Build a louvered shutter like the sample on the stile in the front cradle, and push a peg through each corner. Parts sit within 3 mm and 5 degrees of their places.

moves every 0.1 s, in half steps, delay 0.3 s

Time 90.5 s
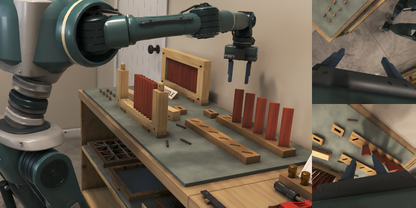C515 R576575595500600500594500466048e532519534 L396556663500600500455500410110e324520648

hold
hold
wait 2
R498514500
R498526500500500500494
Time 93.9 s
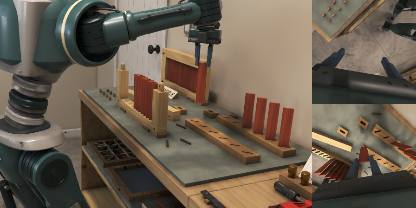C515 R537561606500600501594500466031e531508531 L396557662500600500455500410110e324520648

R399506526
R397506526
R397508526
R400512524
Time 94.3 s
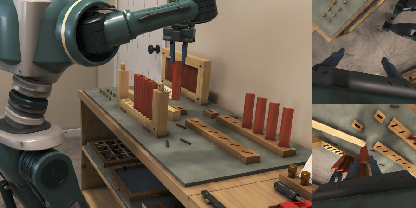C515 R514562612500600501594500466031e529507538 L396556663500600500456500410110e324520648

R402518525
R408524523e471496550
R431530517
R458530510
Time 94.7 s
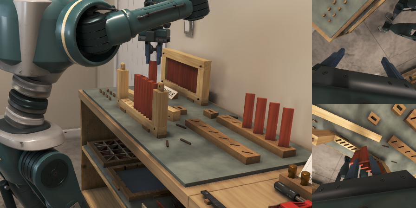C515 R492564617500600501594500466031e523506549 L396556663500600500455500410110e324520648

R481520505
hold
hold
hold
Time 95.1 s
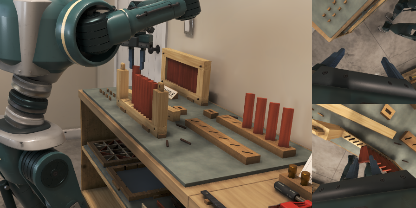C515 R481570620500600501594500466031e520507555 L396556663500600500455500410110e324520648

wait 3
R502508498498500500500
R502516498
R500518500
R500516500
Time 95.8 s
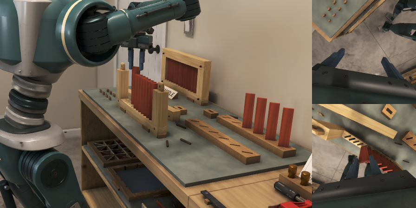C515 R481571620500600500594500466031e520507555 L396556662500600500456500410110e324520648

R500518500
R500520500
R500514500
hold
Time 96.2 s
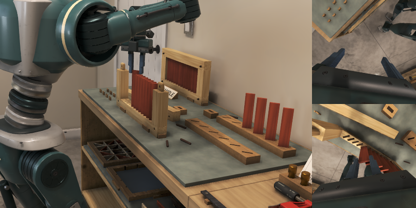C515 R481575620500600500594500466031e520509556 L396556663500600500456500410110e324520648

hold
R500502500500500500511
hold
hold
